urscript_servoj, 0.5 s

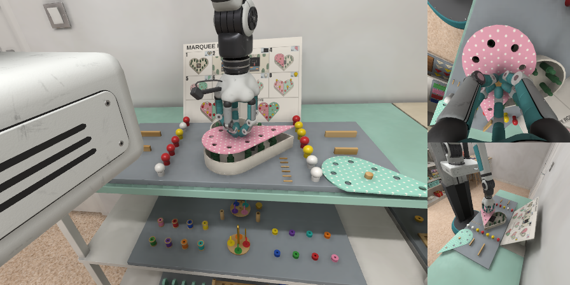R joints 4 42 113 1 25 0, 534 -34 901, 0 0 -100, 100 -9 0, 11, tips 0 -13 146, 12 -4 146, 8 11 146, -8 11 146, -13 -4 146. Torso joints 799. Base. Camera 58 -228 1179, 75 42 -52, 45 -89 -8
servoj([0.0750, 0.7332, 1.9680, 0.0122, 0.4365, 0.0061])
rq_move(238)
set_thumb([0.000, -0.013, 0.146])
set_index([0.012, -0.004, 0.146])
set_middle([0.008, 0.011, 0.146])
set_ring([-0.008, 0.011, 0.146])
set_little([-0.013, -0.004, 0.146])
set_torso([0.799])
set_base([0.000, 0.000, 0.0000])

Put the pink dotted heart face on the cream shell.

servoj([0.0787, 0.7547, 1.9547, -0.0090, 0.4319, 0.0001])
rq_move(255)
set_thumb([0.000, -0.005, 0.142])
set_index([0.002, -0.001, 0.140])
set_middle([0.001, 0.002, 0.140])
set_ring([-0.003, 0.003, 0.141])
set_little([-0.002, -0.001, 0.140])
set_base([0.000, 0.000, -0.0001])
